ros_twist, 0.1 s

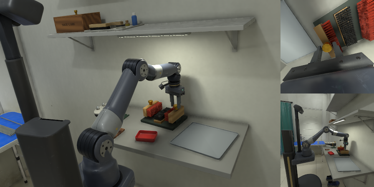R 654 -174 121, 0 0 -100, 47 88 0, 38. Base. Camera -600 -501 697, 86 37 -35, 36 -93 -11

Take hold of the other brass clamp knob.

twist: {linear: {x: 0.001, y: 0.000, z: 0.008}, angular: {x: 0.00, y: 0.00, z: -0.32}}
gripper: {position: 0.000}
cmd_vel: {linear: {x: 0.000, y: 0.000}, angular: {z: 0.00}}
